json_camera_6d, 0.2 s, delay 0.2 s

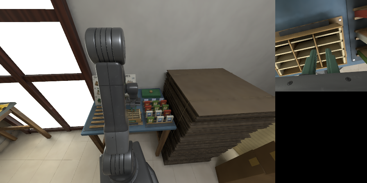R -33 151 765, 0 77 64, 100 5 -5, 18. Base. Camera 1530, 0 -77 -63
{"arm": {"position": [-0.033, 0.151, 0.765], "rotation": [0.072, -0.634, 0.770, 0.997, 0.049, -0.053], "gripper": 0.018}, "base": [0.000, 0.000, 0.000]}

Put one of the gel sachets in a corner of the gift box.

{"arm": {"position": [0.005, 0.114, 0.795], "rotation": [0.606, -0.505, 0.614, 0.795, 0.388, -0.465], "gripper": 0.018}, "base": [0.000, 0.000, 0.000]}
